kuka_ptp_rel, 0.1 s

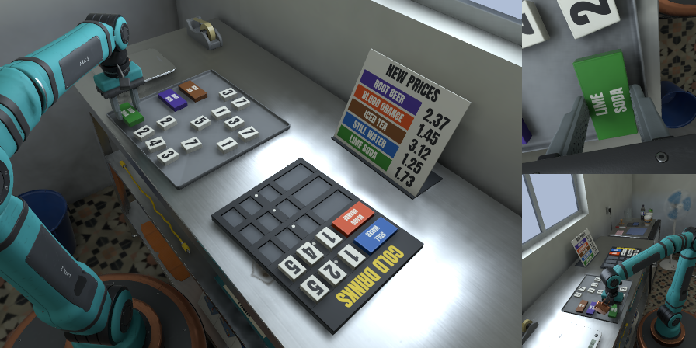R joints -44 -15 117 0 79 -46, 374 299 38, 0 0 -100, -100 0 0, 43. Camera 32 -649 730, 46 54 -70, 76 -65 0

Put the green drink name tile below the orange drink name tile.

PTP_REL {A1 1.43, A2 -0.51, A3 -0.54, A4 0.01, A5 1.04, A6 0.38}
GRIP(32.8)
